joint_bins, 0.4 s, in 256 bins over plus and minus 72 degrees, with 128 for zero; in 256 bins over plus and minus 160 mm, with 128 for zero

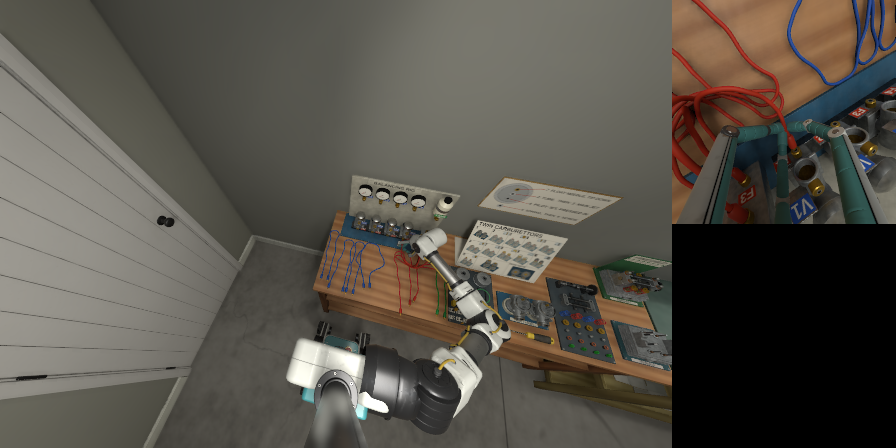R joints 45 44 -62 93 62 -66 7, 636 -211 50, 23 27 -93, 79 51 34, 1, tips 0 -4 199, 7 7 200, -6 1 199. Torso joints 535. Base. Camera 39 8 1184, 49 13 -86, 25 -97 0

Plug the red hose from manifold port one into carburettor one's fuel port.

129 127 128 126 128 128 127 56 128 128 128 128 128 128 128 128 128 128 128 128 128
